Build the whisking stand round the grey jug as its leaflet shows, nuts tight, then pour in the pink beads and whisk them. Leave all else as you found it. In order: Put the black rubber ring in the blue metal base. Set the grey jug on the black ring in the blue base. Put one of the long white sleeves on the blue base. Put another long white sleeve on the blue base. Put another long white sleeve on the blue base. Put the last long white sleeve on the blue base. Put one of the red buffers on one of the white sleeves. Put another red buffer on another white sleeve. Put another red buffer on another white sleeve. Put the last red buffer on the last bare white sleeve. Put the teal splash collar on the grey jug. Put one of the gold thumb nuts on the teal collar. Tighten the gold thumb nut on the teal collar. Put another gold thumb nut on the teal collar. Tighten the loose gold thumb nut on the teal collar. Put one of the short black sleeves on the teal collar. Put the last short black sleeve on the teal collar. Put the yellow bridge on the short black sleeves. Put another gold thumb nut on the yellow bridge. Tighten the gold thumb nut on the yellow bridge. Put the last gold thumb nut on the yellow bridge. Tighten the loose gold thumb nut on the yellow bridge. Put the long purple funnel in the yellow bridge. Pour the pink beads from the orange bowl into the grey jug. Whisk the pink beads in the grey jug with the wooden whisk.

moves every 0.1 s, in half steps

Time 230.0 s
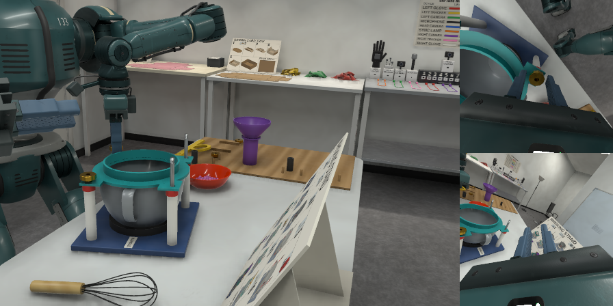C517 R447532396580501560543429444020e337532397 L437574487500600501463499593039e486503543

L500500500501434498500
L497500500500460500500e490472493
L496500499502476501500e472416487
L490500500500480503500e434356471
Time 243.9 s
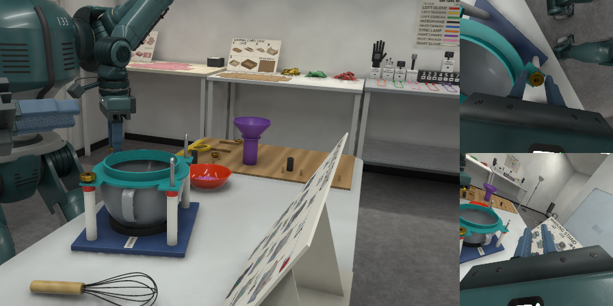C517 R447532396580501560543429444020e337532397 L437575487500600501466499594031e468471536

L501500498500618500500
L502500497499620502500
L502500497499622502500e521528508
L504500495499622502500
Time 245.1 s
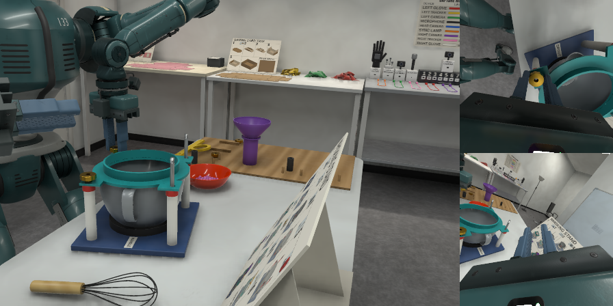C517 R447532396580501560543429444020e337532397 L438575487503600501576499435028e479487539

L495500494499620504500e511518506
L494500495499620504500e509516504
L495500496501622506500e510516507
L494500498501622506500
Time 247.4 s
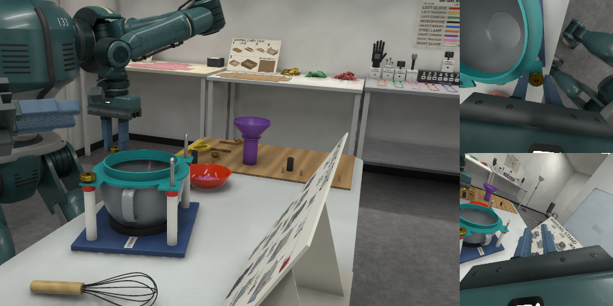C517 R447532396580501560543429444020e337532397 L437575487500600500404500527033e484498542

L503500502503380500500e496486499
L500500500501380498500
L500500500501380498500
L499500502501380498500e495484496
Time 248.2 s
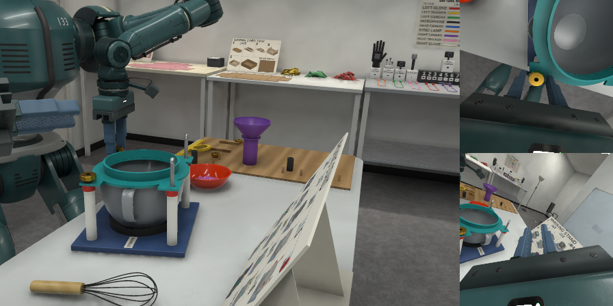C517 R447532396580501560543429444020e337532397 L437575487501600502479502402040e482492541

L500500500501380498500
L500500500501380498500e491480496
L500500500500380497500
L500498500500380497500
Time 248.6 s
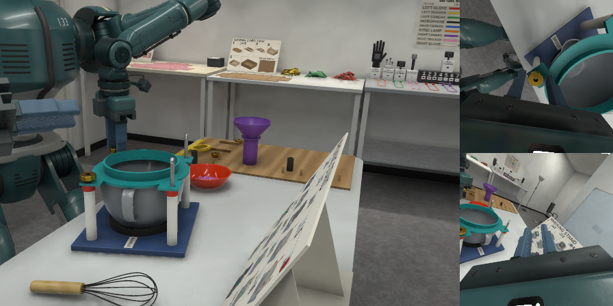C517 R447532396580501560543429444020e337532397 L438575487500600501570501429040e480488540

L499500502501380498500e490478497
L500500500500380500500
L500500500501380498500
L498500499501380498500e485474494
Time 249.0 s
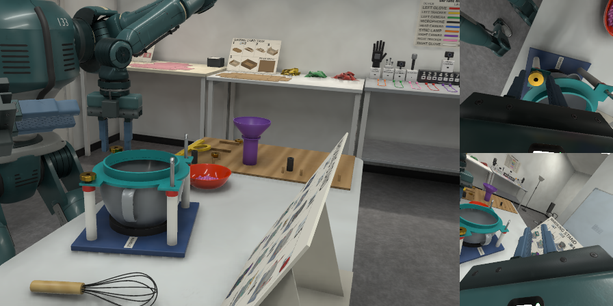C517 R447532396580501560543429444020e337532397 L438575487500600502600500508040e478484540

L500500500500380497500
L500498500500380497500
L500500500501380498500
L500500500501380498500e477470488
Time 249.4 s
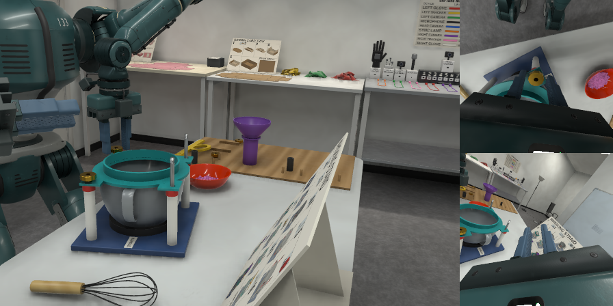C517 R447532396580501560543429444020e337532397 L438575487500600501558499581040e474479538

L498500499501380498500
L498500499501380498500
L500500500501380498500
L500500500501388498500e466466489
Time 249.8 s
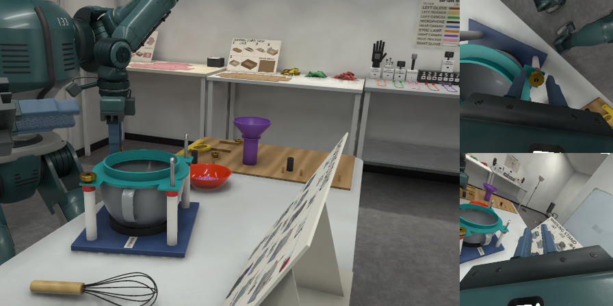C517 R447532396580501560543429444020e337532397 L438575487500600501475499597040e469472536

L500500500500428500500
L500500500500472500500
hold
hold
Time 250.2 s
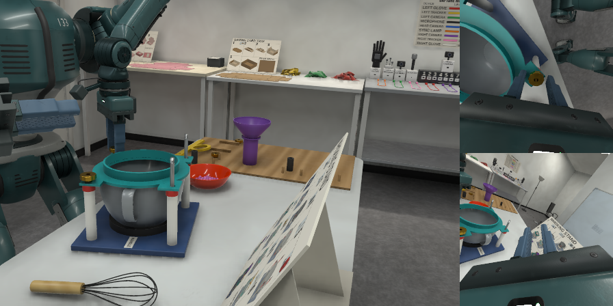C517 R447532396580501560543429444020e337532397 L438575487500600501445499584040e466469535

L500500500500550500460
L501500498500598500500
L501500498500618500500
L501500498500618500500
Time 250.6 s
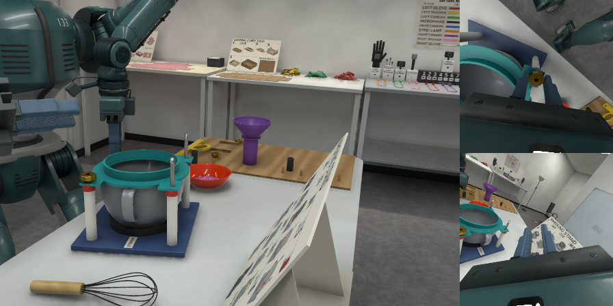C517 R447532396580501560543429444020e337532397 L438575487501600502499498600029e470474536

L502500497499618502500
L502500497499618502500e521526506
L502500494499620502500
L502500494499620502500
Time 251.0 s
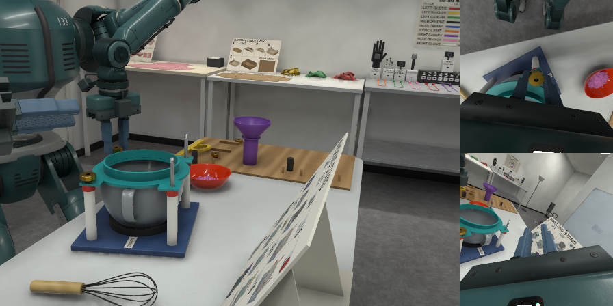C517 R447532396580501560543429444020e337532397 L438575487501600502575498566029e475480538

L500500493499620502500
L500500493499620502500e514522505
L500500493498620503500
L498500493498618503500
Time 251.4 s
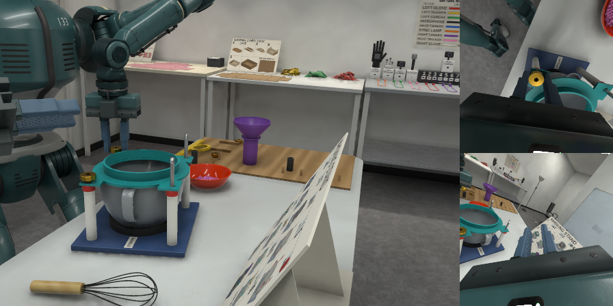C517 R447532396580501560543429444020e337532397 L438575487502600502599498485029e478485539

L498500493498620503500e511520506
L498500493499620504500
L496500495499618504500
L496500495499620504500e508522503
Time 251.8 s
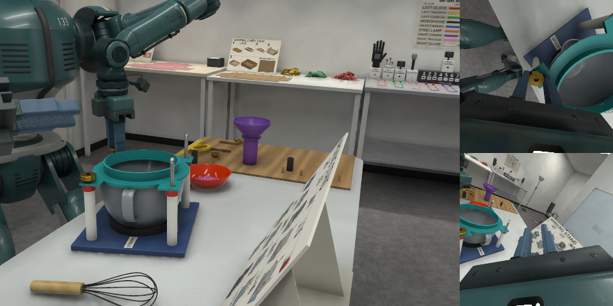C517 R447532396580501560543429444020e337532397 L438575487502600500553499415029e481489540

L495500496500620503500
L495500496500620503500
L494500498500620503500e506516502
L496500499500620503500
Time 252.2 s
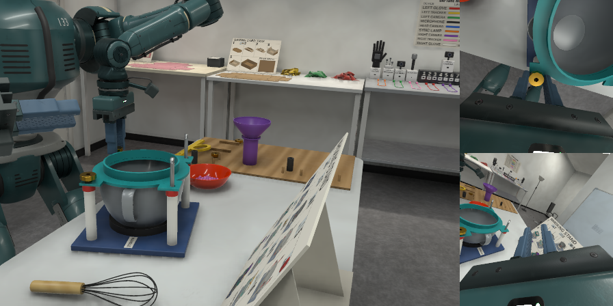C517 R447532396580501560543429444020e337532397 L438575487501600499469500405029e482493541

L496500499500620503500
L496500502502620501500e504514501
L496500502502620501500
L498500503502618501500e503510500
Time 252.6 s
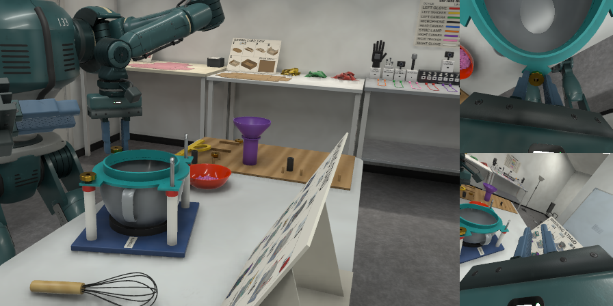C517 R447532396580501560543429444020e337532397 L437575487500600499407500462028e484496542

L499500502503620502500
L500500503503612502500
L500500503502572501500
L500500503502528501500
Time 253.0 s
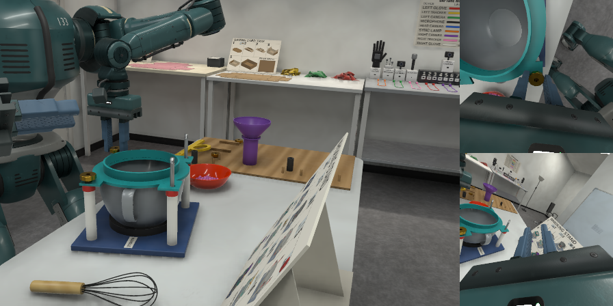C517 R447532396580501560543429444020e337532397 L437575487500600500405500531028e484499542

hold
hold
L500500500500500500500
hold
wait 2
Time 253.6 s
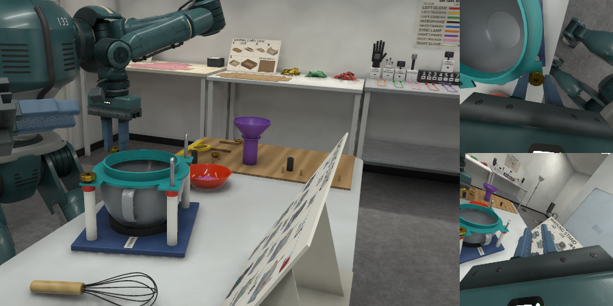C517 R447532396580501560543429444020e337532397 L437575487500600500407500537029e484499542

L500500503502448501514
L500500503502398501511
L500500503501378498500e497486500
L500500500501376498500
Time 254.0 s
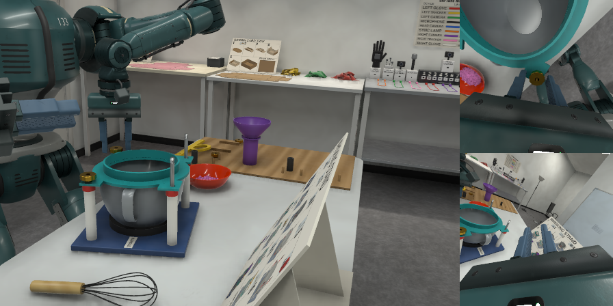C517 R447532396580501560543429444020e337532397 L437575487500600501405501470040e484498542

L498500499501378498500
L498500499500376500500e496484499
L500500500500378500500
L500500500501378498500
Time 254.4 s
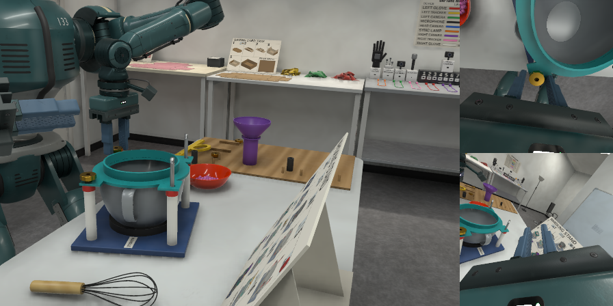C517 R447532396580501560543429444020e337532397 L437575487500600501465501406040e483495542

L500500500501378498500e494484495
L498500499501378498500
L500500500501378498500
L500500500501378498500e493480500
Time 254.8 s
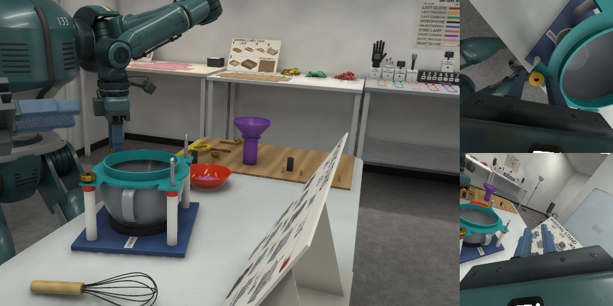C517 R447532396580501560543429444020e337532397 L437575487500600502551501414040e482492541

L500500500498378499500
L500500500500378497500
L500500500501378498500e489480494
L500500500501378498500
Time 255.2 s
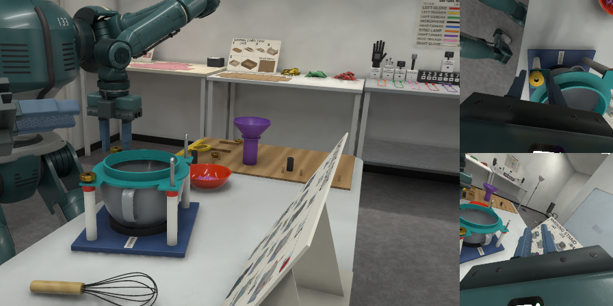C517 R447532396580501560543429444020e337532397 L437575487500600501599500485040e480487540

L498500499500376500500
L500500500501376498500e486476495
L500500500501378498500
L500498500501378498500
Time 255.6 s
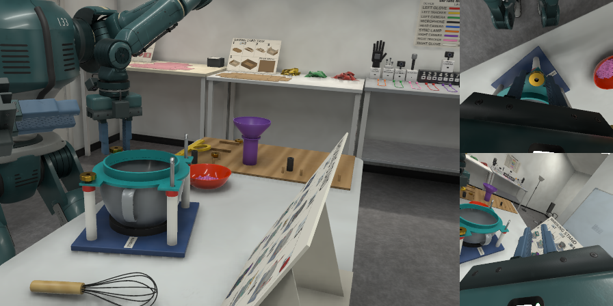C517 R447532396580501560543429444020e337532397 L437575487500600501573499568040e477483539

L499500502501378498500e482472491
L498500499501378498500
L498500499501376498500
L500500500501384498500
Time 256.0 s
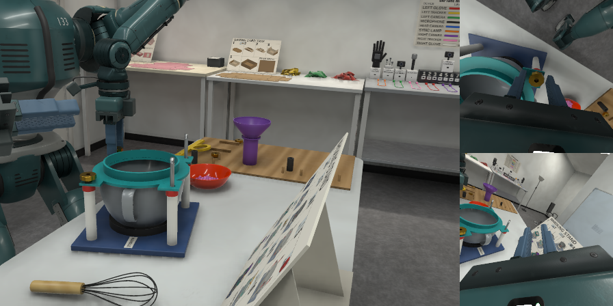C517 R447532396580501560543429444020e337532397 L437575487500600501493499600040e473477537

L502500501500428500500
L500500500500474500500
hold
L500500500500500500500
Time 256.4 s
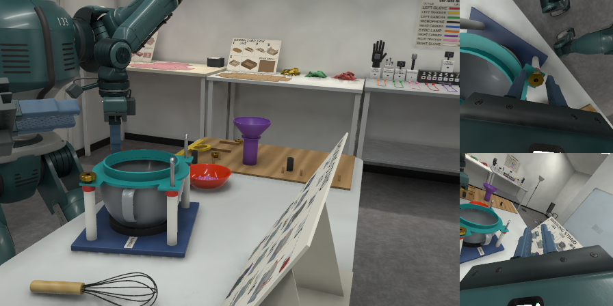C517 R447532396580501560543429444020e337532397 L437575487500600501472499596040e471475537

L500500500500508500460
L500500500500546500500
L501500498500588500500
L503500500500610500500e518524506
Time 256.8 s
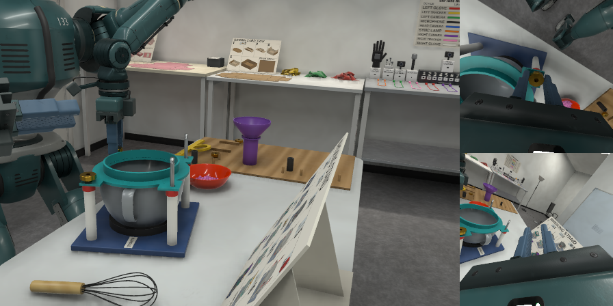C517 R447532396580501560543429444020e337532397 L437575487500600501503499600028e473477537

L504500498499616502500
L502500497499614502500
L504500495500614500500e515522504
L504500495500614500500
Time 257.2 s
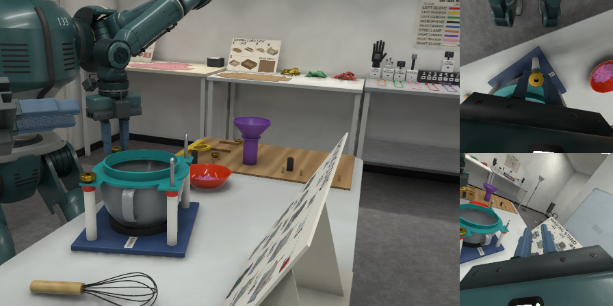C517 R447532396580501560543429444020e337532397 L437575487501600502583498556028e477482538

L502500494499616502500
L502500494499614502500e510520503
L502500491499614502500
L502500491499616502500
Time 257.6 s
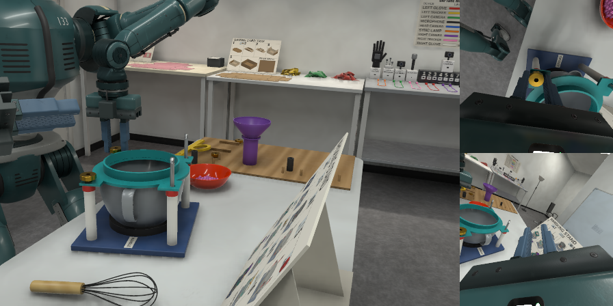C517 R447532396580501560543429444020e337532397 L438576487502600502597499476028e479487539

L499500492498616503500e508518503
L499500492498616503500
L497500490498614503500
L496500492499614504500
